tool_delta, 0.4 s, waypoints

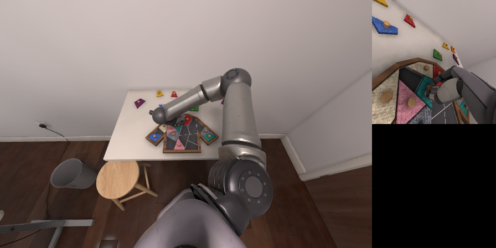R -43 571 390, 0 100 0, 70 0 71, 4, tips 12 28 104, 13 52 105, 5 38 56, -8 35 50. Base. Head -40 55. Camera 601, 0 82 57, 100 0 0

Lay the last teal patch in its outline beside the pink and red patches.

R510502475500500500512t500491500i500508500m500499502r500500502 B500500500 E501500
